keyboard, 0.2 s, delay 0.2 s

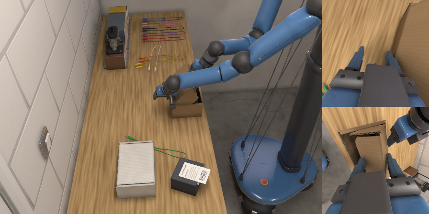R 103 1035 1331, -52 86 -3, -86 -52 -4, 60. L -51 1108 1319, -29 79 54, 96 21 20, 60. Base. Camera 2056, -3 67 74, 100 5 0

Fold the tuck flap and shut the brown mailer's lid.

R> d4 f5 q1 l1 x1
